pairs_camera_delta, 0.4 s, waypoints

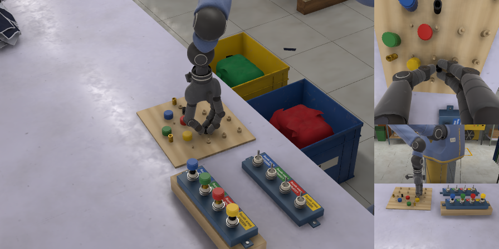R 52 7 1898, 5 78 62, 88 -33 34, 1, tips 0 -13 176, 15 11 178, -15 11 178. Base. Camera 2124, -4 -78 -62

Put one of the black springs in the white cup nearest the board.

position x=+4 y=-30 z=-34 rotation rx=+0.1 ry=+1.8 rz=+1.4 grip=-1 thumb thumb_x=+0 thumb_y=+1 thumb_z=+0 index index_x=+0 index_y=+0 index_z=+0 middle middle_x=+0 middle_y=-1 middle_z=-1 | base forward=+0 left=+0 turn_left=+0.0
